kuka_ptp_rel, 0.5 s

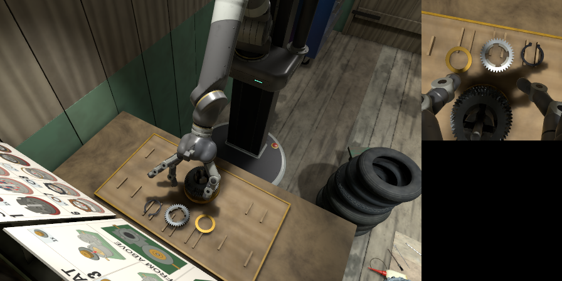R joints -11 27 -2 121 26 0 66, 654 93 101, 53 7 -85, 13 -99 -1, 88, tips 0 -61 177, 30 119 162, 0 50 179, -30 119 162. Torso joints 755. Camera 1004 364 861, -55 -31 -77, -51 86 2

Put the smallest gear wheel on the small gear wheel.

PTP_REL {A1 -11.40, A2 9.92, A3 -15.44, A4 -16.77, A5 -5.90, A6 18.75, A7 8.94}
GRIP(100.2)
